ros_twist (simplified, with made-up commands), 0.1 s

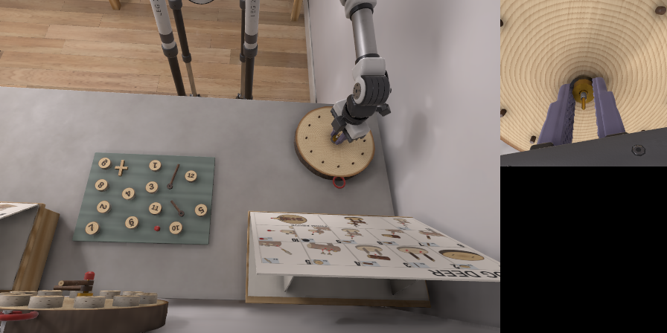R 579 396 828, 0 -1 -100, 94 33 0, 20. Base. Camera 970 70 1558, -38 7 -92, 5 100 5

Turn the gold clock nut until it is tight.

twist: {linear: {x: 0.000, y: 0.000, z: 0.000}, angular: {x: 0.00, y: 0.00, z: -1.75}}
gripper: {position: 0.010}
cmd_vel: {linear: {x: 0.000, y: 0.000}, angular: {z: 0.00}}
